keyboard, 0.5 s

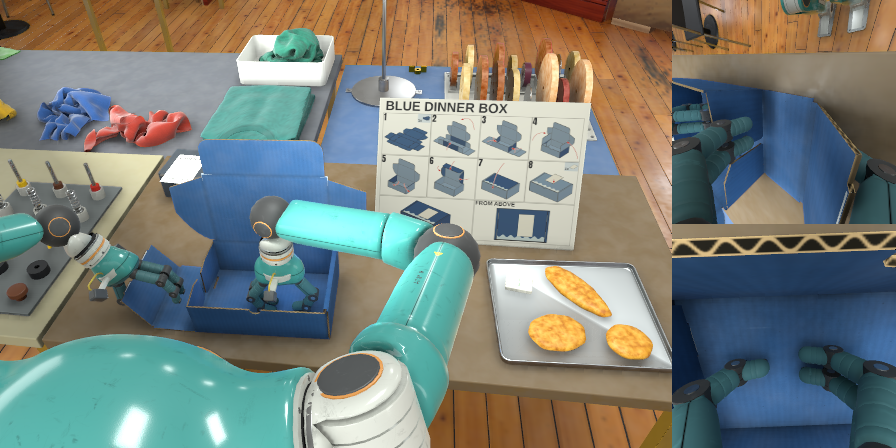R -138 803 683, -1 100 1, -100 -1 9, 28, tips 0 -23 129, 12 22 130, -12 22 131. L -367 766 679, 58 81 -4, -81 59 9, 67, tips 0 43 142, 12 -41 142, -12 -41 143. Base. Camera 805, -3 65 76, 100 5 0

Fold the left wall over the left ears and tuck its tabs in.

R> z8 L> d11 r32 s2 l2 x2 thumb 0 -1 0
